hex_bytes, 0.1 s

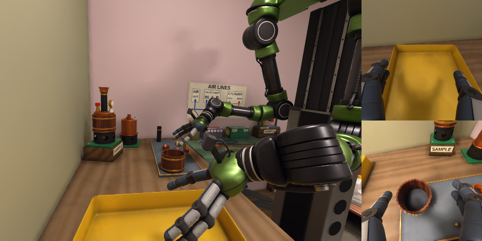R 5 223 772, -77 63 -11, -15 -1 99, 121, tips 0 -70 145, 12 69 146, -12 68 147. L 3 212 292, -81 57 -9, -9 3 100, 126, tips 0 75 145, 12 -74 147, -12 -74 147. Base. Camera 361, 1 18 98, 100 -6 0

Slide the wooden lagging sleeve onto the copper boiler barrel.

7927C07F48008008000A4800800800800800800800800800800800800800800800000800800800800800800800800800800800800
